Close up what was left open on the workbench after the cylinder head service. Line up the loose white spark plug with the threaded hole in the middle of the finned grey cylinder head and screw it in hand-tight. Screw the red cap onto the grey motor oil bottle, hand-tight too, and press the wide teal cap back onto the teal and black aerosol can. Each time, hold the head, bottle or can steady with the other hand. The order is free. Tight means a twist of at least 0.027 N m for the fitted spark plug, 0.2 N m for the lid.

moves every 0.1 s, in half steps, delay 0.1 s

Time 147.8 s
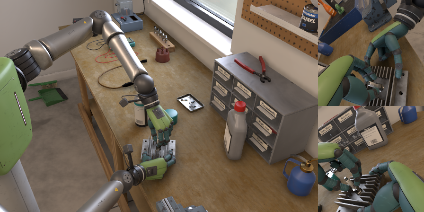C537 R495716453504541591600500496079t516501625i524595626m507596626r490543556l478542551e425685339 L497707464500600501435500576016t516469624i523438625m506437625r490459566l479461560e438624547

L502500500500438500500e499548510
L502500500500424500500e508552499
L502498502500412500500
L504498499500402500500
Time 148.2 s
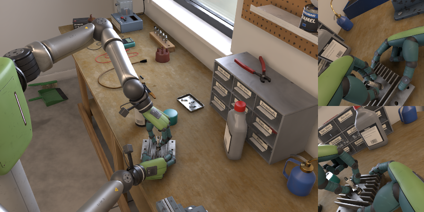C537 R495716453504541591600499496079t516501625i524595626m507596626r490543556l478542551e425685339 L496707465499600500406499534016t516469624i523438625m506437625r490459566l479461560e438632548

L504500499500394500500e555510435
L502502500502390500500e563506420
L502500500502390500500e560510412
L502500500502390502500e552516412
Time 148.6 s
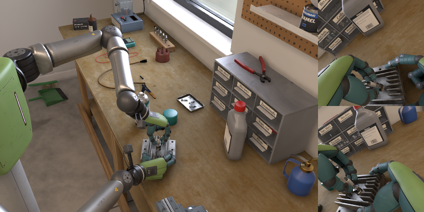C537 R495716453504541591600500496079t516501625i524595626m507596626r490543556l478542551e425685339 L497707464500600499409500458016t516469624i523438625m506437625r490459566l479461560e448636536

L500502500502390502500e544518415
L498504500502390502500e538496416
L500502500501394504500e530462417
L502498500500402502500e523446424
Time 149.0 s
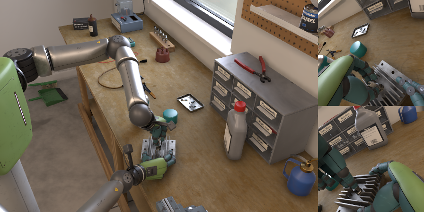C537 R495716453504541591600500496079t516501625i524595626m507595626r490543556l478542551e425685339 L497708465501600499470500405016t516469624i523438625m506437625r490459566l479461560e458638519

L502498500502420502500e514462443
L500498500500454502500e506486471
hold
L500500500
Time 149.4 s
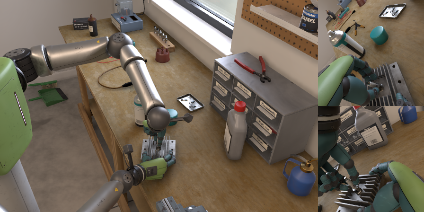C537 R495716453504541591600500496079t516501625i524595626m507595626r490543556l478542551e425685339 L497707464500600500516500401016t516469624i523438625m506437625r490459566l479461560e461630507

hold
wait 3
L500502500
hold
hold
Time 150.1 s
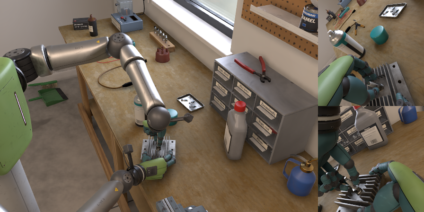C537 R495716453504541591600500496079t516501625i524595626m507595626r490543556l478542551e425685339 L497707464500600500517500401016t516469624i523438625m506437625r490459566l479461560e461630507

Li500499500m500501500
Lt499496500i500503500m500505500
Lm500505500
Lt500496500m500506499
Lt500496500i500504500m500506499
Lt500501500m500505500
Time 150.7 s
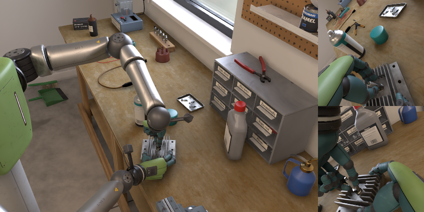C537 R495716453504541591600500496079t516501625i524595626m507595626r490543556l478542551e425685339 L497707464500600500517500401010t515466624i524440625m506442626r490459566l479461560e461630507

Lt500501500i500504500m500504500
Li500504500m500499500
Li500504501
Li500504500
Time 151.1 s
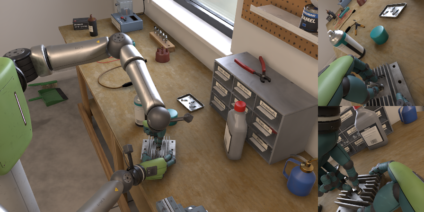C537 R495716453504541591600500496079t516501625i524595626m507595626r490543556l478542551e425685339 L497707464500600500517500401006t515466625i524445625m506446626r490459566l479461560e461630507

Lt500497499i500500499m500502499
Lt501492498i499502498m500505498r500500499l500500499
Lt501488497i499503498m500506498r500500497l501500497
L500500500500522500500t501491497
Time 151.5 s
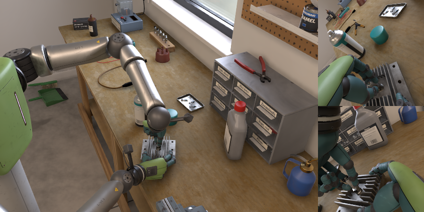C537 R495716453504541591600500496079t516501625i524595626m507595626r490543556l478542551e425685339 L497707464500600500517500401004t515465624i524447625m506445625r490459566l479461560e461630507

L500500500500554500500r500500497l501499497
L500500502500582498500r500500497l501500497e488474532
L500500500500598498500t499491498e482468545
L500500500500606500500t499490497i499504499r500500497l500500498e474472558
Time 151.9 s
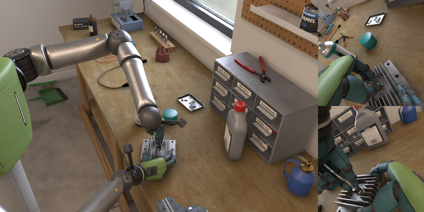C537 R495716453504541591600500496079t516501625i524595626m507596626r490543556l478542551e425685339 L497707464500600500480500402002t516464624i523447624m506447625r490459562l479460556e460627511

L498500500500610500500t499489497m499505498l500500498e468476571
L498500500500610500500r500499497l500500498e459482581
L498500498498608500500l500499498e453504592
L498500500498608500500e443520597
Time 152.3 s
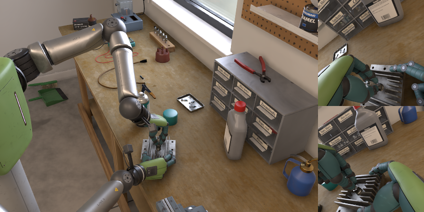C537 R495716453504541591600499496079t516501625i524595626m507596626r490543556l478542551e425685339 L497707464500600500415500448001t516463624i523447625m506447625r490459558l479461553e453622525

L500500500498608500500t499490496i499506498m500506497r499499499e442514587
L500500500498600498500e449500564
L500500500498590498500t500489496i499505498r499499499l500499499
L500500500498580500500
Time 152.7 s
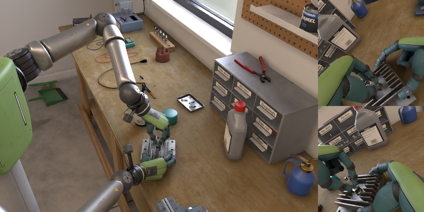C537 R495716453504541591600500496079t516501625i524595626m507595626r490543556l478542551e425685339 L497708464500600501403500525000t516463624i524448625m505447625r490458557l479460552e442624543

L500500500498568500500
L502498500498554500500
L502498500500550498500e498502502
L502498500500548498500e496532513
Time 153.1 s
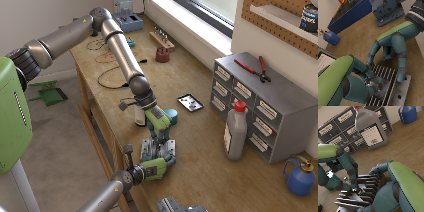C537 R495716453503541591600500496079t516501625i524595626m507595626r490543556l478542551e425684339 L497708465499600500429499570000t516462624i524448625m505447625r490458556l478459551e439620545

L502498502500550500500e498546512
L502500500500556500500e505546505
L502498500500562498500e510544497
L502498500500564498500e516538488
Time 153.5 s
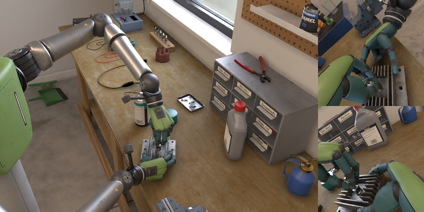C537 R495716453504541591600499496079t516501625i524595626m507595626r490543556l478542551e425684339 L497708465500600500461500592000t516463624i524448625m506448625r490458556l478459551e439628547

L502498500500578500500e530536471
L502498500500598500500e545532449
L502498500500608500500e555526431
L502498500502610500500e557518419
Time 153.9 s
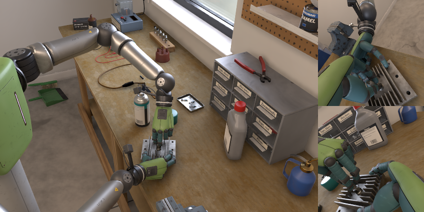C537 R495716453504541591600499496079t516501625i524595626m507596626r490543556l478542551e425685339 L497708465500600500520500598000t516462624i524448625m506448625r490458556l478459551e445636541

L500498498502610500500e556510409
L500498498502610500500e549504406
L502498500502610500500e541498409
L502498500502610500500e534494414
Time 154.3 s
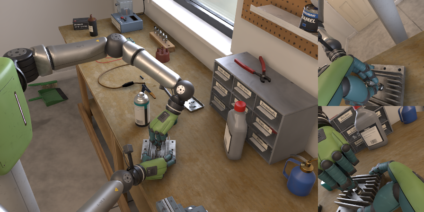C537 R495716453504541591600499496079t516501625i524595626m507596626r490543556l478542551e424685339 L497708464501600499586500552000t517462624i524448625m506448625r490458556l478459551e456639523

L500498500504600499500e524492430
L500498500504588499500e517490447
L500498500504556499500e510490468
L500498500504522499500
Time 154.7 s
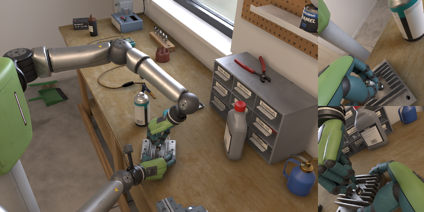C537 R495716453504541591600499496079t516501625i524595626m507595626r490543556l478542551e425685339 L497708464500600498599500487000t517462624i524448625m506448625r490458556l478459551e461638509

Lt499491497i499504499m500504498r500499499
Lt499493498i499503499
hold
hold
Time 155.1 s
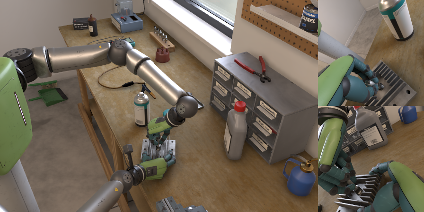C537 R495716453504541591600500496079t516501625i524595626m507595626r490543556l478542551e425685339 L497708464500600500596500471000t517462624i524447625m506447625r490457556l478459551e462637507

hold
L502496502
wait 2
L500498500t500491497i499504498
Lt500489496i499505498m500506497
Lt500490497m500505498r500500501
Lt499496499i499500500m501500499r500500503l500500502
